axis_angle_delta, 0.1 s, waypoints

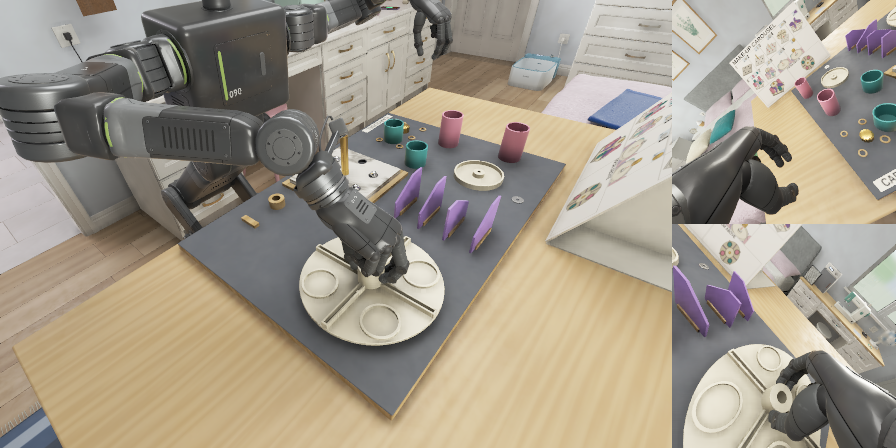R 633 -201 939, 0 -1 -100, 96 27 0, 32, tips 15 21 124, 24 69 125, 7 68 125, -10 43 56, -22 42 51. L 358 423 1047, 1 0 -100, -100 -1 -1, 30, tips 15 -25 124, 24 -69 125, 7 -69 125, -10 -40 66, -21 -39 59. Base. Camera 841 -497 1341, -51 55 -66, 76 65 -5

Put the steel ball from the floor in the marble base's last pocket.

right position: -0.1 0.1 0.1; rotation: 0.95 -0.04 -0.32 0.5; gripper: 1.8; thumb: 0.2 2.1 -0.6; index: -0.1 -0.9 -0.3; middle: -0.1 -0.9 -0.3; ring: 0.0 -0.1 0.0; little: 0.0 0.0 0.0
left position: -0.1 0.0 0.1; rotation: 0.63 0.21 -0.75 0.9; gripper: 2.9; thumb: 0.0 0.0 0.0; ring: 0.0 -0.2 -0.2; little: 0.0 -0.1 -0.1
base: 0.0 0.0 0.0
